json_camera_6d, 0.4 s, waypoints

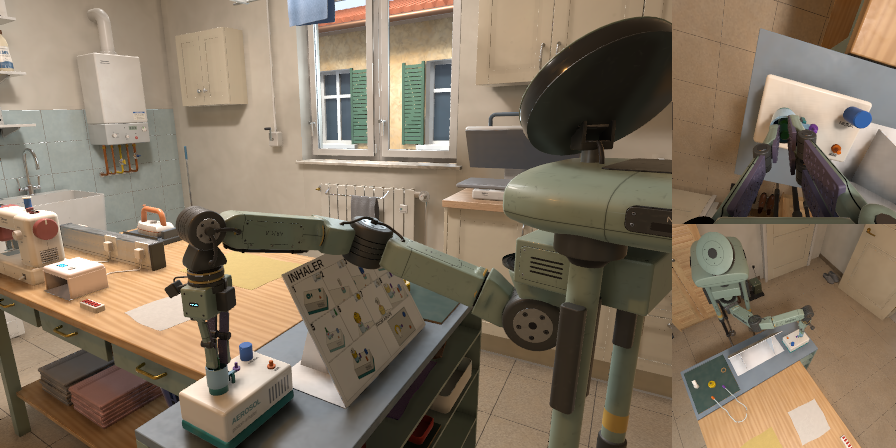R -224 244 817, 3 97 24, 32 -24 92, 9. Base. Camera 1382, -3 -97 -24
{"arm": {"position": [-0.224, 0.244, 0.817], "rotation": [-0.948, -0.044, 0.316, 0.317, -0.235, 0.919], "gripper": 0.009}, "base": [0.000, 0.000, 0.000]}

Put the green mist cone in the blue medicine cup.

{"arm": {"position": [-0.224, 0.245, 0.817], "rotation": [-0.947, -0.037, 0.318, 0.317, -0.240, 0.917], "gripper": 0.023}, "base": [0.000, 0.000, 0.000]}
